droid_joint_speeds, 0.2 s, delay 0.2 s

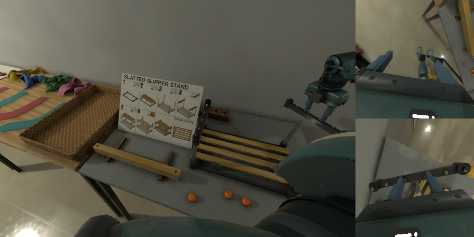R joints 53 95 -63 66 -96 81 -109, 284 -737 1015, -9 -19 -98, -99 13 6, 57. L joints 117 68 -102 112 -76 98 -136, 399 318 1144, 0 0 -100, 0 -100 0, 110. Torso joints 473. Base. Camera 105 -36 1407, 67 -32 -67, -43 -90 0

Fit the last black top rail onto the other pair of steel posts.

[0.26, 0.44, -0.20, 0.81, 0.02, 0.19, 1.04, 0.58, -0.01, 0.01, -0.01, 0.01, -0.01, -0.02, 0.00, 0.00, 0.009, 0.000, 0.000, 0.00]
